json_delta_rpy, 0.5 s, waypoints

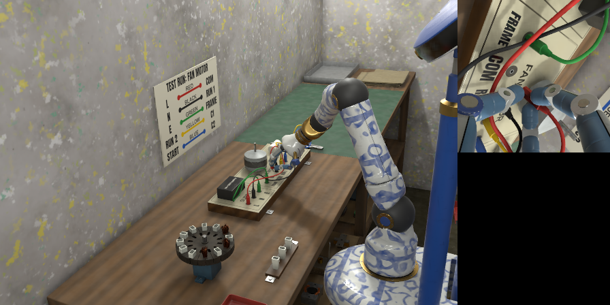R 522 -288 92, 70 2 -72, 72 -2 70, 11, tips 0 -21 147, 10 0 143, -10 1 143. Base. Camera -85 1209 866, 42 -81 -41, -90 -44 -6

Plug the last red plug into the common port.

{"arm": {"position": {"x": -0.6, "y": 1.0, "z": -8.4}, "rotation": {"roll": 0.0, "pitch": -1.0, "yaw": 0.0}, "grip": 0.05, "index": {"index_x": -16.9, "index_y": -1.6, "index_z": -9.6}, "middle": {"middle_x": 16.7, "middle_y": -2.4, "middle_z": -9.7}}, "base": {"forward": 0.0, "left": 0.4, "turn_left": 0.0}}
